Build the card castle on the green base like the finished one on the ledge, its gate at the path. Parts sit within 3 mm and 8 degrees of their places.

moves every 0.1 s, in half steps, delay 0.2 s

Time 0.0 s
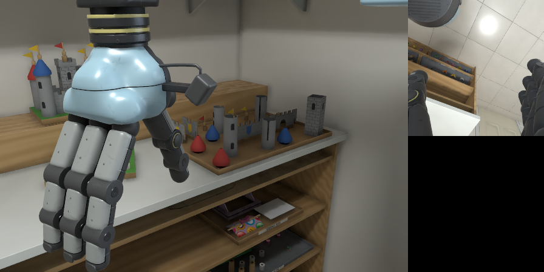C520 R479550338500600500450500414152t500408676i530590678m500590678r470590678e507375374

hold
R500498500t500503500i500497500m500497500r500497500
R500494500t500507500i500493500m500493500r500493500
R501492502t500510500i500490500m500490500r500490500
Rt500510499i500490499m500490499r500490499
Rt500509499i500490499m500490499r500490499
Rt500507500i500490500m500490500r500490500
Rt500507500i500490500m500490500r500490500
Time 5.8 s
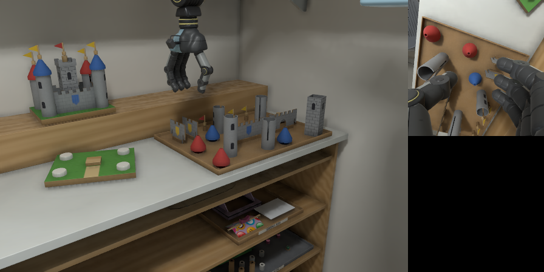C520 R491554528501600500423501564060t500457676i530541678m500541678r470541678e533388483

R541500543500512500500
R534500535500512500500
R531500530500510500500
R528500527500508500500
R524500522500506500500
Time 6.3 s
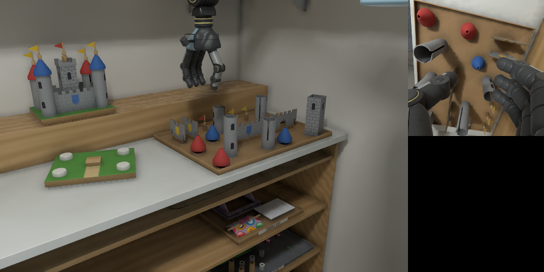C520 R501554539500600499431501572060t500457676i530541678m500541678r470541678e539389488

R516500516503504501500
R509500510503504501500
R506498504500502500500
hold
hold
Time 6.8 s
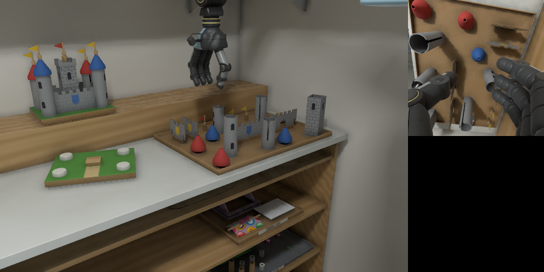C520 R506554544500600500435500576060t500457676i530541678m500541678r470541678e542389490

hold
hold
hold
hold
Re498502494
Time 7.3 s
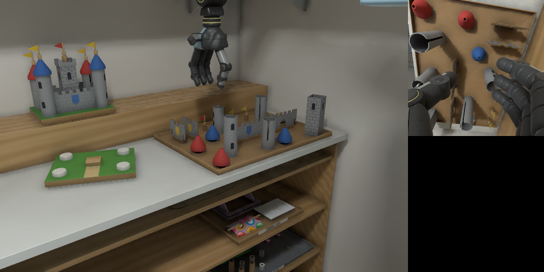C520 R507554544500600500435500576060t500457676i530541678m500541678r470541678e542389490

hold
Re502504493
Re504502494
Re506506494
Re506504492
R500498500e506506492
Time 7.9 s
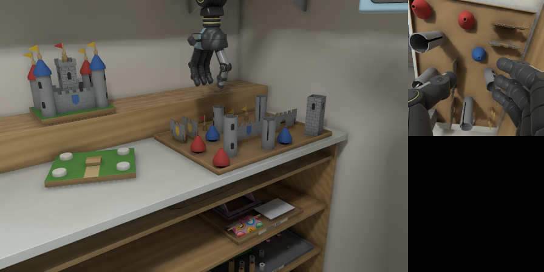C520 R507554544500600500435500576060t500457676i530541678m500541678r470541678e543390489

Re507506489
Re507508489
Re507510489
Re508510487
Re508512487
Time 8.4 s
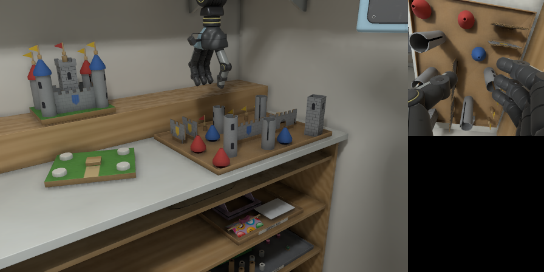C520 R507554544500600500435500576060t500457676i530541678m500541678r470541678e544392487

Re510512486
Re510512486
Re510514484
Re510516484
Re512516484
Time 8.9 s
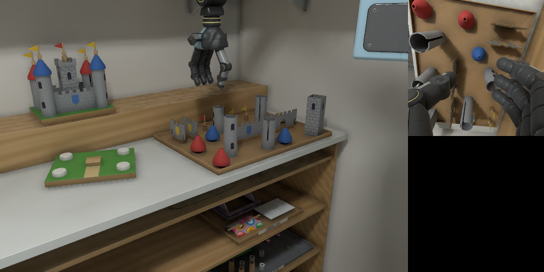C520 R507554544500600500435500576060t500457676i530541678m500541678r470541678e546395484

Re512516484
R500498500e511516482
Re511518482
Re511520482
Re512520484
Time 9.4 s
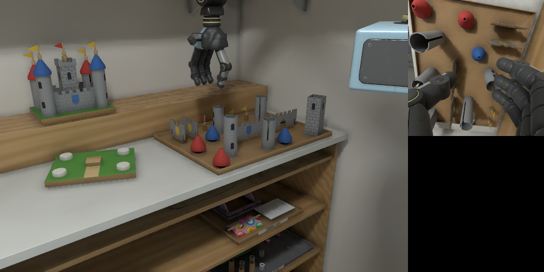C520 R507554544500600500435500576060t500457676i530541678m500541678r470541678e549400478

Re512520484
Re512520484
Re512522484
Re511522482
Re511524482
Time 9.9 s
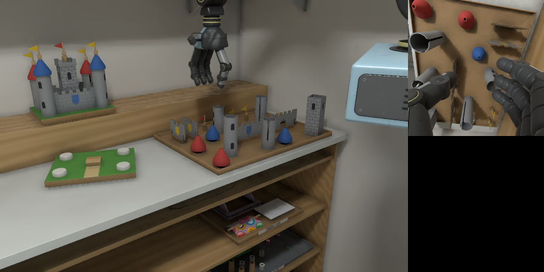C520 R507554544500600500435500576060t500457676i530541678m500541678r470541678e553405474

Re511524482
Re512524484
Re512524484
Re512526484
Re512528484
